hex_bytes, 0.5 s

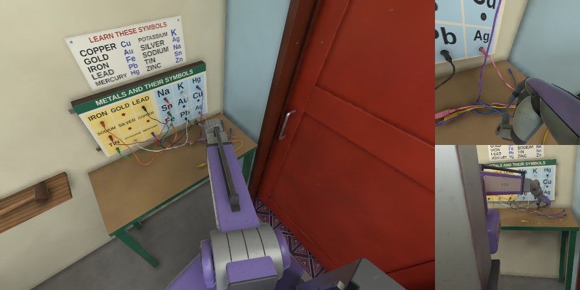R -39 786 761, -30 95 9, 48 7 87, 9, tips 17 28 104, 18 68 105, 6 36 87, -8 31 78, -18 32 70. Base. Camera 855, 0 74 67, 100 0 0

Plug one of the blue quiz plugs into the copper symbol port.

8A87FC8C598384B3E2E8D800800800800800800800800800800800800800800800800800800
